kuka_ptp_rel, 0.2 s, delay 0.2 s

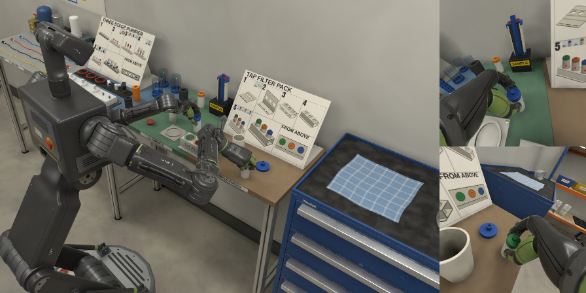R joints 51 53 -63 105 17 -94 120, 548 -361 907, 39 -2 -92, 34 -93 16, 26, tips 16 24 124, 24 64 125, 6 67 125, -10 43 56, -22 42 51. L joints 41 0 -43 85 -14 -83 82, 614 8 912, 36 -23 -90, -80 -57 -18, 27, tips 15 -25 124, 24 -68 125, 6 -66 125, -10 -40 61, -21 -40 55. Torso joints 435. Base. Camera -447 -1160 1945, 58 55 -60, 71 -70 4

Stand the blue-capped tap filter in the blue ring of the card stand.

R: PTP_REL {A1 3.09, A2 1.05, A3 2.21, A4 1.99, A5 3.02, A6 -3.13, A7 -3.07}
R: GRIP(11.8)
L: PTP_REL {A1 2.91, A2 -0.60, A3 0.31, A4 2.25, A5 2.65, A6 -4.08, A7 -1.67}
L: GRIP(12.5)
L: SET_ring({ring_x 0.1, ring_y -1.0, ring_z -1.4})
